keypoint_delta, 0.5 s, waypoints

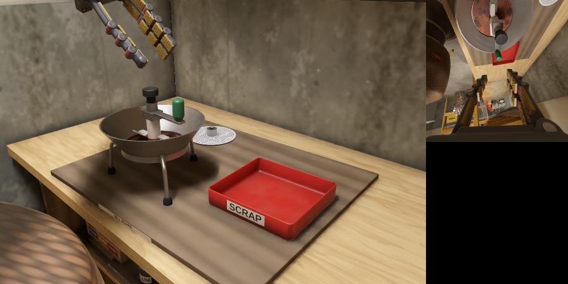R -110 113 654, 60 74 -32, 62 -18 76, 50. Camera 405, -1 40 91, 100 2 0

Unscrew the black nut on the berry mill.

R555486515377551565406566536
